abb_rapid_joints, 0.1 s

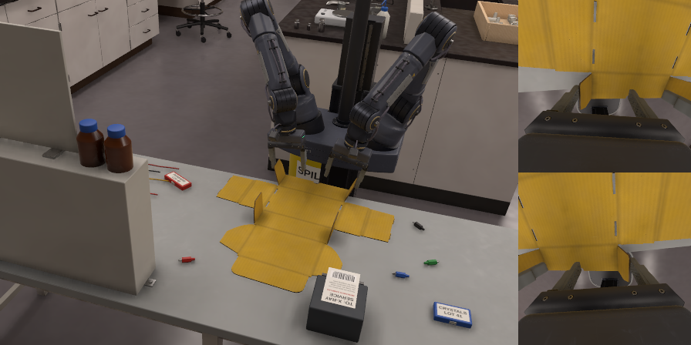R joints -5 31 14 113 -26 43 37, 404 -88 74, 0 16 -99, 0 -99 -16, 90. L joints -17 30 -1 113 -16 41 29, 404 89 74, 0 -16 -99, 0 -99 16, 90. Torso joints 470. Base. Camera 1730 268 893, -80 -28 -53, -36 93 5
T_ROB_R: MoveAbsJ [-4.8,30.7,13.8,113.1,-25.7,43.1,36.7], vmax, fine, tool0;
T_ROB_R: g_MoveTo 90.1;
T_ROB_L: MoveAbsJ [-16.7,29.9,-0.8,113.4,-15.9,40.6,28.7], vmax, fine, tool0;
T_ROB_L: g_MoveTo 90.3;
Set_torso [470.2];
Set_base [0.0,0.0,0.0];

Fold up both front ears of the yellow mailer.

T_ROB_R: MoveAbsJ [3.8,32.0,19.0,114.4,-18.7,37.1,27.7], vmax, fine, tool0;
T_ROB_R: g_MoveTo 50.4;
T_ROB_L: MoveAbsJ [-6.8,30.5,5.9,115.0,-7.4,34.8,18.0], vmax, fine, tool0;
T_ROB_L: g_MoveTo 50.5;
Set_base [0.0,0.2,0.0];
